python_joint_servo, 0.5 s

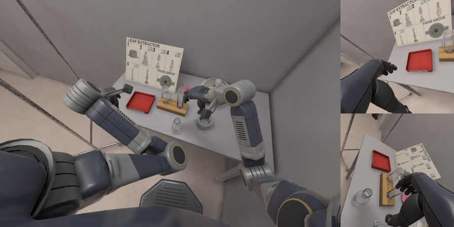R joints 21 33 -40 109 38 -89 -16, 473 -43 237, 13 6 -99, 61 78 13, 66, tips 15 8 125, 21 88 126, 4 88 125, -12 85 122, -27 88 109. L joints -49 50 72 132 -38 -98 -30, 406 278 263, 6 -4 -100, -90 -43 -3, 96, tips 15 12 123, 21 -106 124, 4 -106 125, -13 -107 122, -28 -104 102. Torso joints 615. Base. Camera 104 10 705, 56 8 -83, 14 -99 0
right.servo_j([0.375, 0.574, -0.700, 1.910, 0.659, -1.546, -0.279])
right.gripper.move(0.066)
right.move_thumb(0.015, 0.008, 0.125)
right.move_index(0.021, 0.088, 0.126)
right.move_middle(0.004, 0.088, 0.125)
right.move_ring(-0.012, 0.085, 0.122)
right.move_little(-0.027, 0.088, 0.109)
left.servo_j([-0.854, 0.865, 1.261, 2.304, -0.661, -1.703, -0.529])
left.gripper.move(0.096)
left.move_thumb(0.015, 0.012, 0.123)
left.move_index(0.021, -0.106, 0.124)
left.move_middle(0.004, -0.106, 0.125)
left.move_ring(-0.013, -0.107, 0.122)
left.move_little(-0.028, -0.104, 0.102)
torso.move(0.615)
base.move(0.000, 0.000, 0.000)

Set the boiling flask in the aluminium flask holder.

right.servo_j([0.367, 0.358, -0.832, 1.776, 0.625, -1.218, -0.693])
right.gripper.move(0.050)
right.move_thumb(0.015, 0.012, 0.124)
right.move_index(0.021, 0.082, 0.126)
right.move_middle(0.004, 0.082, 0.125)
right.move_ring(-0.012, 0.082, 0.122)
right.move_little(-0.027, 0.085, 0.109)
left.servo_j([-0.854, 0.865, 1.261, 2.303, -0.660, -1.702, -0.529])
